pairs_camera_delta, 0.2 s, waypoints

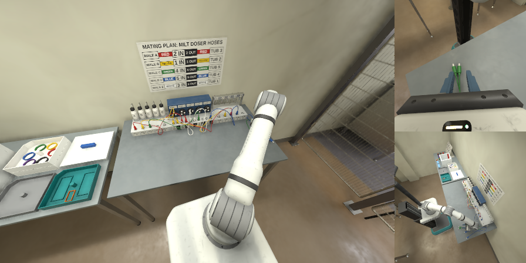R 392 43 861, -16 98 9, -97 -18 18, 28. Base. Head -17 47. Camera 747, 0 -68 -73

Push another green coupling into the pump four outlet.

position x=+10 y=+22 z=+16 rotation rx=-1.5 ry=+0.3 rz=+1.1 | base forward=+0 left=+0 turn_left=+0.0 | head pan=+0.0 tilt=-0.2
